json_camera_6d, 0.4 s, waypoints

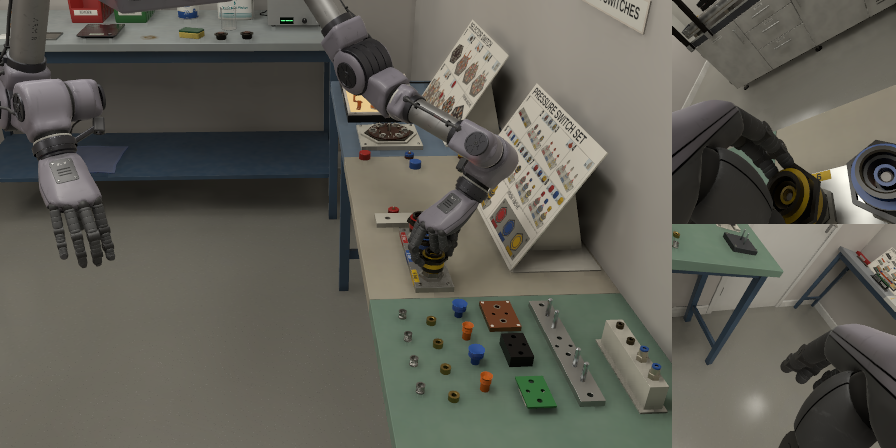R -389 24 1113, -1 87 49, 56 41 -72, 96, tips 15 -12 123, 26 105 124, 5 106 125, -16 106 122, -40 102 103. L 192 59 1376, -1 87 49, 91 -19 37, 53, tips 15 -13 125, 24 -80 125, 5 -81 125, -12 -43 56, -28 -40 51. Base. Camera 781, 1 -87 -49
{"right": {"position": [-0.389, 0.024, 1.113], "rotation": [0.828, -0.264, 0.495, 0.560, 0.409, -0.720], "gripper": 0.096, "thumb": [0.015, -0.012, 0.123], "index": [0.026, 0.105, 0.124], "middle": [0.005, 0.106, 0.125], "ring": [-0.016, 0.106, 0.122], "little": [-0.040, 0.102, 0.103]}, "left": {"position": [0.192, 0.059, 1.376], "rotation": [-0.415, -0.451, 0.790, 0.910, -0.194, 0.367], "gripper": 0.053, "thumb": [0.015, -0.013, 0.125], "index": [0.024, -0.080, 0.125], "middle": [0.005, -0.081, 0.125], "ring": [-0.012, -0.043, 0.056], "little": [-0.028, -0.040, 0.051]}, "base": [0.000, 0.000, 0.000]}

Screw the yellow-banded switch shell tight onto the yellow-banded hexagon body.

{"right": {"position": [-0.389, 0.024, 1.114], "rotation": [0.827, -0.263, 0.497, 0.562, 0.409, -0.719], "gripper": 0.096, "thumb": [0.015, -0.012, 0.123], "index": [0.026, 0.105, 0.124], "middle": [0.005, 0.106, 0.125], "ring": [-0.016, 0.106, 0.122], "little": [-0.040, 0.102, 0.103]}, "left": {"position": [0.192, 0.057, 1.375], "rotation": [-0.934, -0.183, 0.307, 0.357, -0.455, 0.816], "gripper": 0.063, "thumb": [0.015, -0.008, 0.125], "index": [0.024, -0.086, 0.125], "middle": [0.005, -0.086, 0.125], "ring": [-0.012, -0.040, 0.065], "little": [-0.027, -0.038, 0.058]}, "base": [0.000, 0.000, 0.000]}
